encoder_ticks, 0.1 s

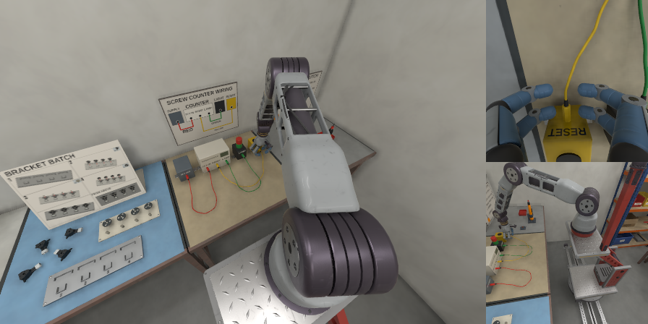R joints 25 72 75 0 33 -114, 782 -272 34, 0 0 -100, 1 100 0, 33, tips 18 -27 131, 18 23 130, -18 24 130, -18 -25 130. Torso joints 555. Base. Head -27 49. Camera 188 155 772, 59 -30 -75, -45 -89 0
2328,2864,2904,2047,2427,754,33,18,-27,131,18,23,130,-18,24,130,-18,-25,130,555,0,0,2048,1742,2604

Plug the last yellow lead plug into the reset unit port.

2335,2806,2966,2046,2422,748,49,18,-32,132,18,32,130,-18,32,130,-18,-32,130,555,0,0,2048,1743,2604
